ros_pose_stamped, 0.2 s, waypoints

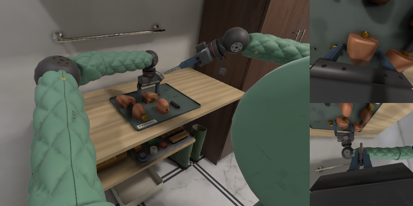R 682 -214 280, 60 57 -57, -69 72 0, 11. L 901 -157 30, 0 0 -100, -17 99 0, 100. Base. Camera 58 206 546, 77 -37 -52, -41 -91 4
right_pose: {position: {x: 0.6818, y: -0.2144, z: 0.2797}, orientation: {x: -0.332, y: 0.821, z: 0.172, w: 0.432}}
right_gripper: {position: 0.0112}
left_pose: {position: {x: 0.9013, y: -0.1571, z: 0.0305}, orientation: {x: 0.086, y: -0.996, z: 0.001, w: 0.001}}
left_gripper: {position: 0.0997}
base: {forward: 0.0000, left: 0.0000, turn_left: 0.000}

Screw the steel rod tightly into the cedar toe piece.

right_pose: {position: {x: 0.6818, y: -0.2138, z: 0.2800}, orientation: {x: -0.331, y: 0.822, z: 0.174, w: 0.430}}
right_gripper: {position: 0.0000}
left_pose: {position: {x: 0.9010, y: -0.1567, z: 0.0191}, orientation: {x: 0.084, y: -0.996, z: 0.001, w: -0.003}}
left_gripper: {position: 0.0597}
base: {forward: 0.0001, left: -0.0001, turn_left: 0.001}
